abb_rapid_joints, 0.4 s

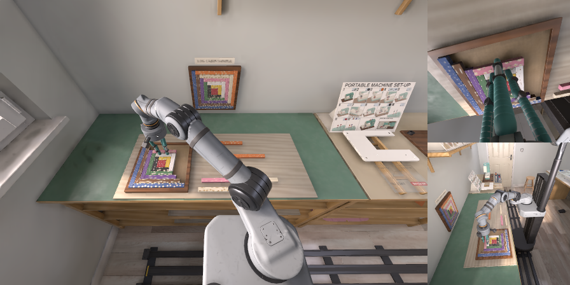R joints -22 -30 57 54 -24 83 -2, 508 443 850, 0 0 -100, 50 -86 0, 32. Torso joints 690. Base. Head 0 50. Camera 17 168 1519, 64 0 -77, 0 -100 0
MoveAbsJ [-21.5,-30.4,57.0,53.6,-23.6,82.5,-2.0], vmax, fine, tool0;
g_MoveTo 32.1;
Set_torso [690.0];
Set_base [0.0,0.0,0.0];
Set_head [0.0,50.5];

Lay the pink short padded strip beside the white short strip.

MoveAbsJ [-21.6,-30.4,57.1,53.4,-23.6,82.6,-2.1], vmax, fine, tool0;
g_MoveTo 45.3;
